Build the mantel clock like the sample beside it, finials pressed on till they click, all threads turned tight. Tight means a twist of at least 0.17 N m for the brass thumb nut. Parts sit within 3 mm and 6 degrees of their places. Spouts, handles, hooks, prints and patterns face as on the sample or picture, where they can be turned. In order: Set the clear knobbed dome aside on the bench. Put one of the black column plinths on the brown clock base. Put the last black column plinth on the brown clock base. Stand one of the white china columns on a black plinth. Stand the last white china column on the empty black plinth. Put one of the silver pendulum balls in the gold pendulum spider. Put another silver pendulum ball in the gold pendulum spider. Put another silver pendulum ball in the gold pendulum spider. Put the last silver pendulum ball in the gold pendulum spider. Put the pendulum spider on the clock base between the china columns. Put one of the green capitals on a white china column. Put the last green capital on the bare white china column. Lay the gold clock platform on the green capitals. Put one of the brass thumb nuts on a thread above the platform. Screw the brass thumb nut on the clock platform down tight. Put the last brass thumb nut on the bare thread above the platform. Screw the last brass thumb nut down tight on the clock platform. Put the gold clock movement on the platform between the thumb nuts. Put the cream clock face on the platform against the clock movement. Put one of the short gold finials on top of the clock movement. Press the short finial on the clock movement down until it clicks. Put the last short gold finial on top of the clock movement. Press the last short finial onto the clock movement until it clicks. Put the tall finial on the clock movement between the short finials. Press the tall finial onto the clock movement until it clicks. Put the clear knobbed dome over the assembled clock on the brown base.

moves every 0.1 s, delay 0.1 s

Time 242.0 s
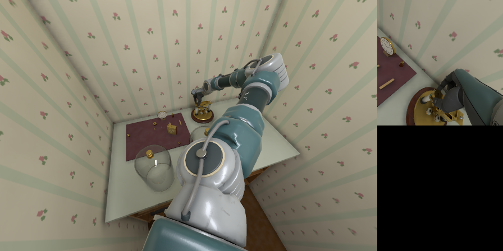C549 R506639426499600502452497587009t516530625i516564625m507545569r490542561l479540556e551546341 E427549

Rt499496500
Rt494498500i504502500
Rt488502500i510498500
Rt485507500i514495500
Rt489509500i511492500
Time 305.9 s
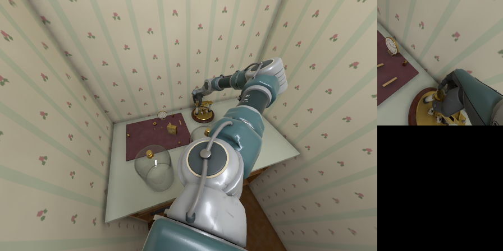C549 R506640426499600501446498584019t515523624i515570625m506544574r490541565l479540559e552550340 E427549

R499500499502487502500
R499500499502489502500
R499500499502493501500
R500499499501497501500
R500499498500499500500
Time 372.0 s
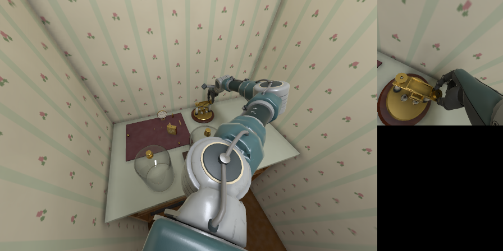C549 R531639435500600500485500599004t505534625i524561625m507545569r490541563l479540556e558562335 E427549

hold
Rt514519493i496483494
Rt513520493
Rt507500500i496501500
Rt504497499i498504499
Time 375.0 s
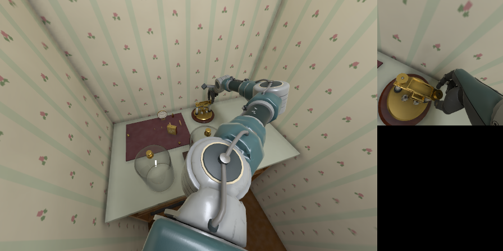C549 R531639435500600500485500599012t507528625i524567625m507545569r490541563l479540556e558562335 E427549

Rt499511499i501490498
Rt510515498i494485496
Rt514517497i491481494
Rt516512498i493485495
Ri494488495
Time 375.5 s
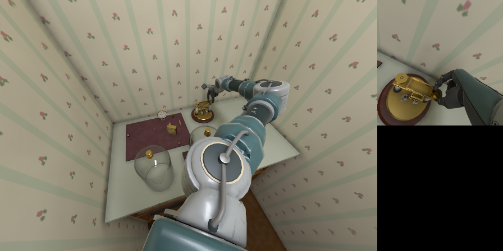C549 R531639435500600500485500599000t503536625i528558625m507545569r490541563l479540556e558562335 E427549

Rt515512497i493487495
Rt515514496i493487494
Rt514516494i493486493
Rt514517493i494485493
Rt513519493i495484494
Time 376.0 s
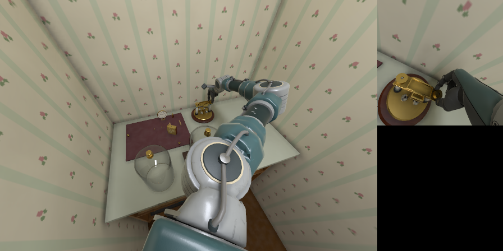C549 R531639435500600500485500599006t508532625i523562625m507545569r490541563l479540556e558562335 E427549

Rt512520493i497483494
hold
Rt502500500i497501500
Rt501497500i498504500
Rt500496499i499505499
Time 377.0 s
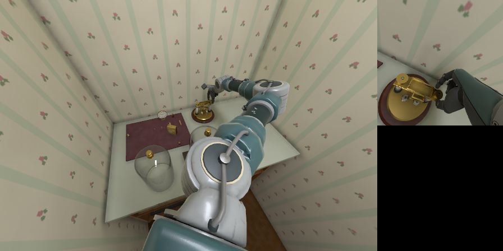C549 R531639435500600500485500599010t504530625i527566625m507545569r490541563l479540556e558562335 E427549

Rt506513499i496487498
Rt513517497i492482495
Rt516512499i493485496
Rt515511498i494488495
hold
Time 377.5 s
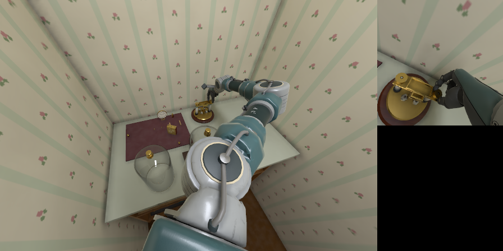C549 R531639435500600500485500599000t504536625i528558625m507545569r490541563l479540556e558562335 E427549

Rt514513496i493487494
Rt514514495
Rt514516494i493486493
Rt514517493
Rt513518493
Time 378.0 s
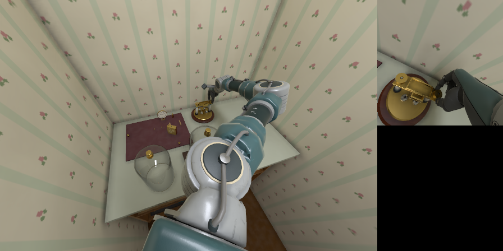C549 R531639435500600500485500599006t509532625i521562625m507545569r490541563l479540556e558562335 E427549

Rt511520493i499483494
Rt504500499i497501500
Rt502497499i497503500
Rt502496500i499505500
Rt499497500i502503500
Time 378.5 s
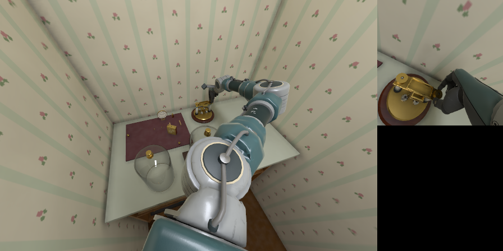C549 R531639435500600500485500599011t516529624i515566625m507545569r490541563l479540556e558562335 E427549

Rt492499500i508501500
Rt486503500i513496500
Rt485507500i513493500
Rt492508500i508492500
Rt502512499i500489498
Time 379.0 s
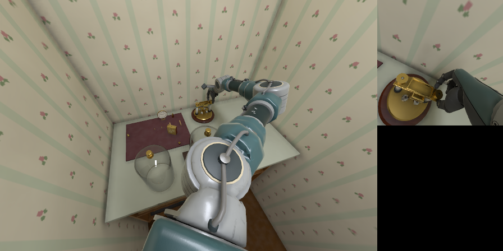C549 R531639435500600500485500599008t501531625i529564625m507545569r490541563l479540556e558562335 E427549

Rt511515498i493484495
Rt514517497i491481494
Rt515512498i492485495
Ri494488495
Rt515512497i494488494
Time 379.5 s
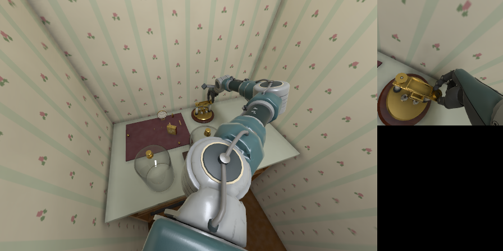C549 R531639435500600500485500599000t504536625i527559625m507545569r490541563l479540556e558562335 E427549

Rt515514496i494487494
Rt515515494i494486493
Ri494485494
Rt514517493
Rt513519493i497483494
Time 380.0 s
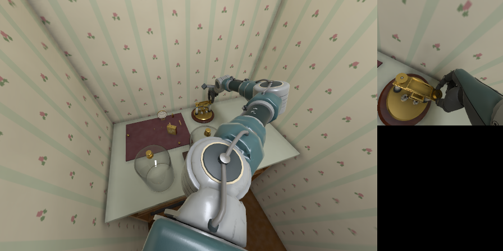C549 R531639435500600500485500599007t509532625i520563625m507545569r490541563l479540556e558562335 E427549

hold
Rt505499500i497502500
Rt503496500i498505500
Ri500505500
Rt495498500i505502500
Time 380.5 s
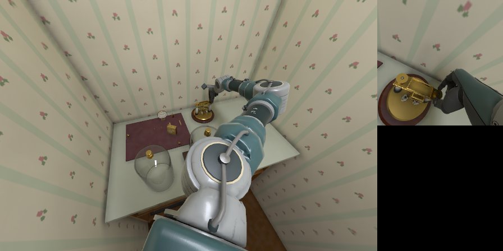C549 R531639435500600500485500599012t516529625i515567625m507545569r490541563l479540556e558562335 E427549

Rt488502500i511498500
Rt485506500i514494500
Rt489508499i511492499
Rt497510499i503491498
Rt507514498i495486496
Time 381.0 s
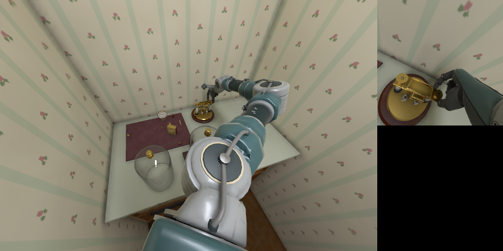C549 R531639435500600500485500599005t501534624i531563625m507545569r490541563l479540556e558562335 E427549

Rt513516497i491482494
Rt516512499i493485496
Rt515511498i494488496
Rt515512497i494488495
Rt515513496i494487494
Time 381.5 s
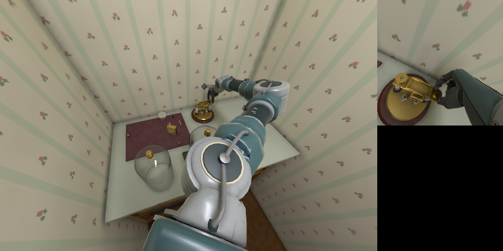C549 R531639435500600500485500599001t504536625i527559625m507545569r490541563l479540556e558562335 E427549

Rt515515495i494486494
Rt515516494
Ri495484493
Rt514519493i496484493
hold
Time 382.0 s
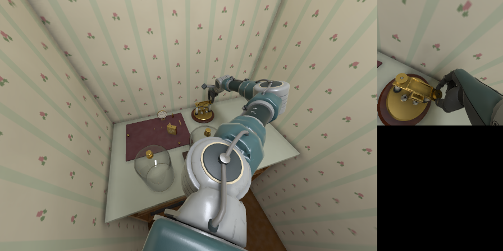C549 R531639435500600500485500599007t509532625i520563625m507545569r490541563l479540556e558562335 E427549

Rt507500500i497501500
Rt504497499i498504500
Rt503496499i499504500
Rt497497500i502503500
Rt491500500i509500500
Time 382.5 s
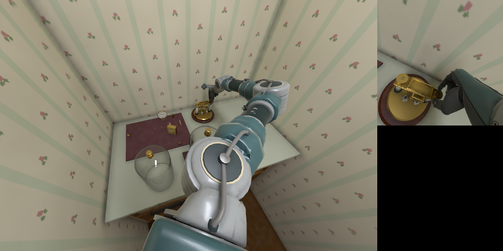C549 R531639435500600500485500599013t517528624i515568625m507545569r490541563l479540556e558562335 E427549

Rt485504500i513496500
Rt486508500i514493500
Rt493509500i507492499
Rt504512499i498488498
Rt512516498i492483495
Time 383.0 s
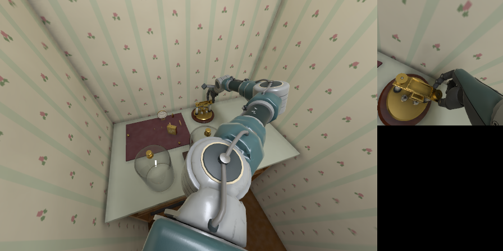C549 R531639435500600500485500599004t500535625i531563625m507545569r490541563l479540556e558562335 E427549

Rt514517497i491482494
Rt515511498i494488495
Rt515511497i494488495
Rt516512496
Ri494487494
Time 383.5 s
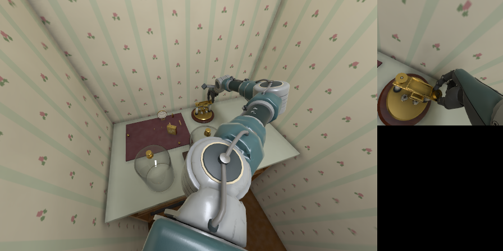C549 R531639435500600500485500599002t504535625i526560625m507545569r490541563l479540556e558562335 E427549

Rt515515495i494486494
Rt515517494i494485493
hold
Rt513519493i497483494
Rt512520493
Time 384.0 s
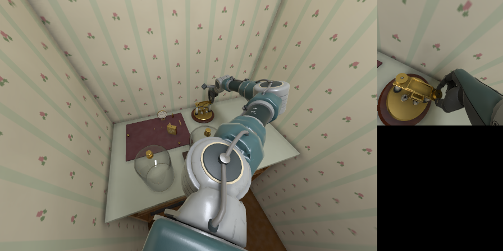C549 R531639435500600500485500599008t510531625i518564625m507545569r490541563l479540556e558562335 E427549

Rt506514495i500488496
Rt504502499i500498499
Rt502496500i499504500
hold
Ri500503500
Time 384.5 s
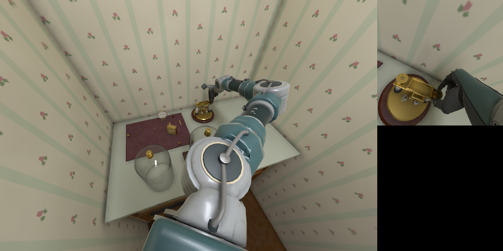C549 R531639435500600500485500599012t516529625i515567625m507545569r490541563l479540556e558562335 E427549

Rt499498500
Ri501501500
Rt500501500i500499500
Rt500499500m500500502r500500501l500500501
Rt499499500r500500502l500500502
hold
Rt500506500i500496500m500499504r500500503l500499502
Rt500506500l500499502
Rt500506500i500496500
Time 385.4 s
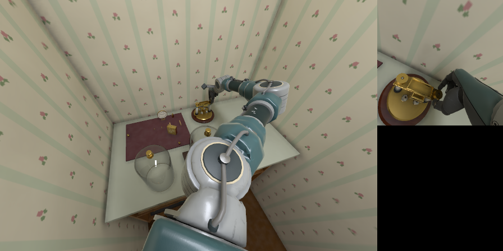C549 R531639435500600500485500599014t515527625i515567625m507544572r490541565l479540558e558562335 E427549

Rt500502499i500499499
Rt500508497i501493498m500500499r500500499l500500499
Rt501514495i502486496m500500497r500500497l501500497
Rt501517495i502483495
Rm500500497r500500497l501501497
Rm500500497r500500497l501500497
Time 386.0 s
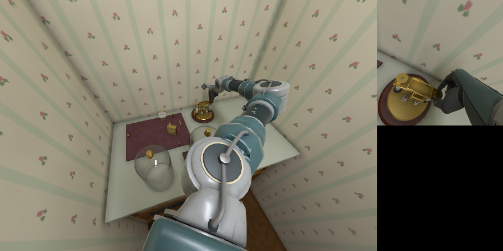C549 R531639435500600500485500599008t516531624i515565625m507543572r490541564l479539557e558562335 E427549

Rm500500497
Rm500500497r500500497l500500498
hold
Rm500500497r499500497l500500498
hold
Rm500500497r500501497l500501498
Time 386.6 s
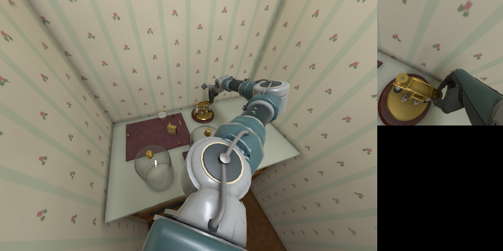C549 R531639435500600500485500599008t516531624i515565625m507544567r490540559l479540553e558562335 E427549

hold
Rm500501498
hold
Rm500501498r499501499l500501499
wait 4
Rt501509497i502491497m500500501r500500501l500500501
Rt500496500i500504500m500500502r500499502l500499502
Rt498495500i501505500m500500503r500499503
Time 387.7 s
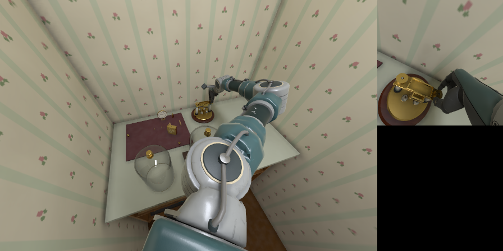C549 R531639435500600500485500599009t516531624i515565625m507545563r490542556l478542551e558562335 E427549

Rt493497500i506503500m500500503l501499502
Rt488502500i512498500r500500502
Rt486506500i513494500m500500502l501500501
Rt491508500i509493500r500500502l500500501
Rt500510500i501491499m500499502l500500501
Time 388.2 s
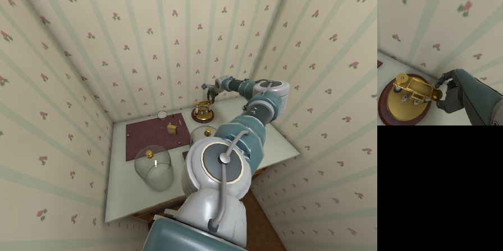C549 R531639435500600500485500599009t502531624i528565625m507545567r490541560l479541554e558562335 E427549

Rt509515498i494486496
Rt513517497i492482494m500500501l501500501
Rt515512498i494488496r500500501
hold
Rt515512497i495488495
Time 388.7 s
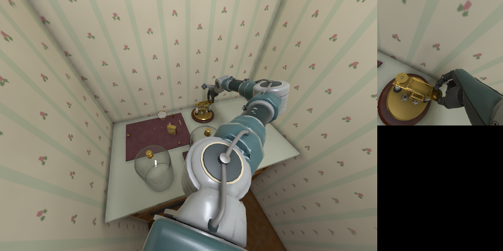C549 R531639435500600500485500599001t504536625i526560625m507544568r490541561l479540555e558562335 E427549

Rt514514495i494487494m500500501
Rt514515495i494486494
Rt515516494
Rt514518494i496485494
Rt513519493i497484494
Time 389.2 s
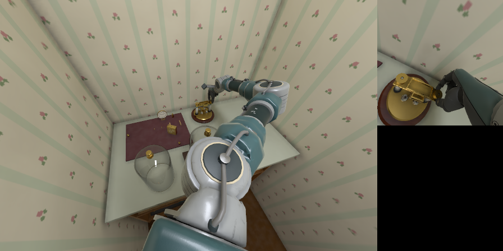C549 R531639435500600500485500599007t508532625i521563625m507544569r490541562l479540555e558562335 E427549

Rt512520493
Rt504500499i498502500
Rt502497499i499505500
Rt500496500i500505500l500500501
Rt496498500i504503500
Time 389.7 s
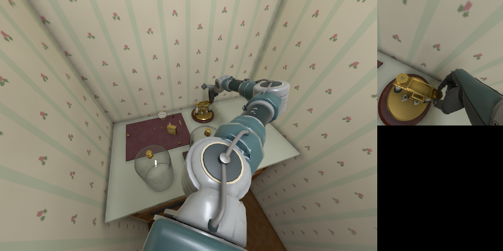C549 R531639435500600500485500599012t515529624i515568625m507544569r490541562l479540555e558562335 E427549

Rt490501500i510499500
Rt486505500i513495500
Rt488507500i512493500
Rt496509500i505492499
Rt506513498i497487497
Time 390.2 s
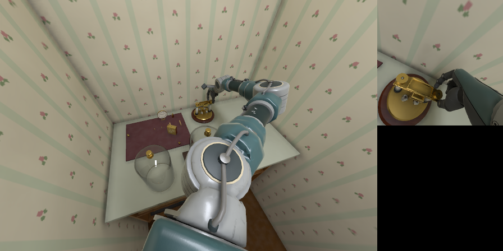C549 R531639435500600500485500599007t500532625i530564625m507544569r490541562l478540556e558562335 E427549

Rt513517497i492482495
Rt516513498i493486496
hold
Rt515512497i494488495
Rt514513496i494487494
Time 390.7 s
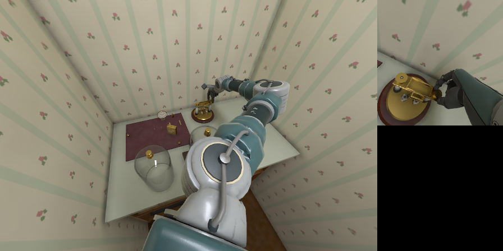C549 R531639435500600500485500599002t504535625i527560625m507544569r490541562l478540556e558562335 E427549

Rt515515495i494486494
Rt514516494i494486493
Rt515517494i495485494
Rt514518493i496484494
Rt512520493
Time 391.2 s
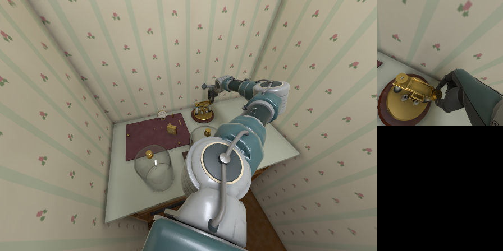C549 R531639435500600500485500599007t510531625i519563625m507544569r490541562l478540556e558562335 E427549

Rt505500500i497501500
Rt502498500i498504500
Rt500496500i499505500
Rt498497499i502503499
Rt492499500i507501500
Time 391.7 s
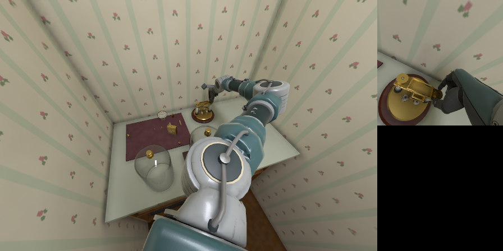C549 R531639435500600500485500599013t516528625i515568625m507544569r490541562l478540556e558562335 E427549

Rt487503500i512497500
Rt486507500i513494500
Rt492508499i508492499
Rt502512499i500489498
Rt510516498i493484496
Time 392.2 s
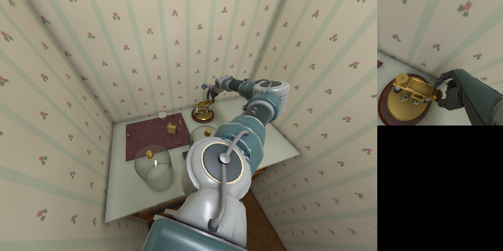C549 R531639435500600500485500599005t500534624i531563625m507544569r490541562l478540556e558562335 E427549

Rt513518497i491482495
Rt515513498i493486495
Rt515512497
Rt516513496i495488494
Ri494487494
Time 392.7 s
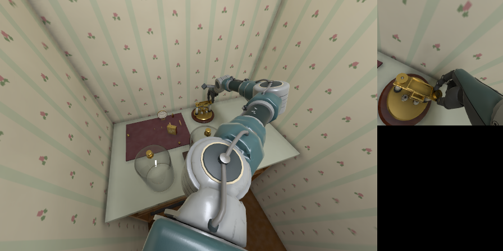C549 R531639435500600500485500599003t505534625i526560625m507544569r490541562l478540556e558562335 E427549

Rt514516494
Rt513518494i495485494
Rt512519493i496484494
Rt511520493
hold
